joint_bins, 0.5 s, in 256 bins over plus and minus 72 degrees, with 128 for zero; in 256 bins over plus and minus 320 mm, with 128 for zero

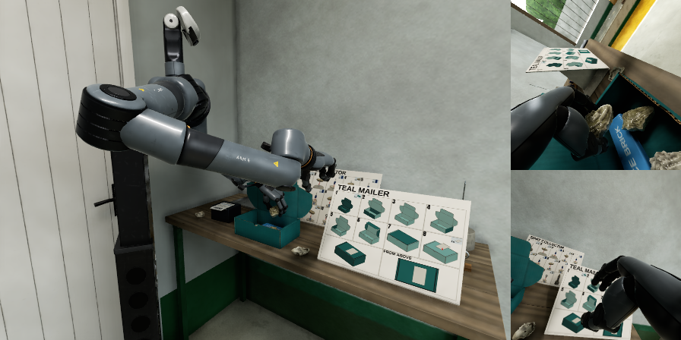R joints -57 64 25 124 -46 22 123, 399 -333 335, 34 40 -85, 89 16 43, 50, tips 17 14 124, 27 80 125, 6 80 124, -13 41 67. L joints 22 47 -70 116 4 -48 21, 452 45 115, 29 18 -94, -51 86 1, 31, tips 17 -22 123, 26 -72 124, 6 -67 124, -13 -42 57. Torso joints 857. Base. Camera -30 -960 501, 35 92 -18, 93 -36 -1

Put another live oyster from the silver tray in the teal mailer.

128 128 128 128 128 128 128 132 128 128 128 128 128 128 128 128 128 128 128 128 126 123 127 115 124 137 128 42 128 128 128 128 128 128 128 128 128 128 128 128 128 128 128 128
